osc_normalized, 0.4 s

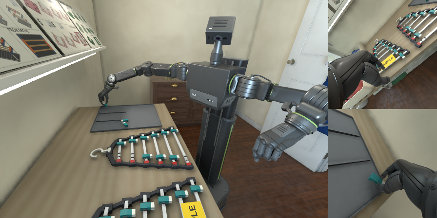R 487 -643 49, -1 0 -100, 100 8 -1, 5, tips 13 26 104, 13 52 106, 5 36 57, -8 34 52, -18 33 47. L 382 412 224, 0 1 -100, -86 50 1, 14, tips 12 -21 105, 13 -58 105, 6 -36 62, -8 -34 55, -18 -33 50. Base. Camera 823 479 523, -59 -69 -42, -77 63 4

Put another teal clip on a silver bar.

[-0.094, 0.423, 0.055, 0.002, 0.003, -0.327, 1.00, 0.000, 0.000, 0.000, 0.000, 0.000, 0.000, 0.000, 0.001, -0.019, 0.001, -0.001, -0.013, -0.001, 0.007, -0.013, -0.002, 0.000, 0.001, 0.000, 0.000, 0.000, 0.66, 0.000, 0.000, 0.000, 0.000, 0.000, 0.000, 0.000, 0.000, 0.000, 0.000, 0.000, 0.000, 0.000, 0.000, 0.000, 0.000, 0.000, 0.000]
